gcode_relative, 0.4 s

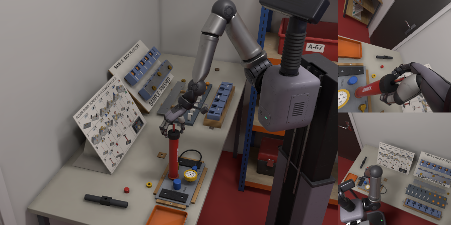R 430 -130 242, -1 0 -100, 100 4 -1, 52, tips 12 7 104, 20 72 105, 6 72 105, -8 34 55. Base. Camera 814 1074 1126, -25 -81 -53, -96 29 0

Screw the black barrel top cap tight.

G91 G1 X-0.4 Y-0.3 Z0.0 A0.1 B-0.2 C45.0 S52.2
